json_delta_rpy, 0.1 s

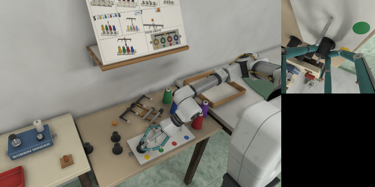R 374 141 42, 18 66 -73, -97 25 -1, 16, tips 0 -33 197, 0 4 197, -6 3 198. Camera -61 409 787, 68 -38 -63, -48 -88 2

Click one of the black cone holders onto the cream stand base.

{"arm": {"position": {"x": 0.3, "y": 0.5, "z": -0.3}, "grip": 0.27, "thumb": {"thumb_x": 0.0, "thumb_y": -3.0, "thumb_z": 0.0}}}
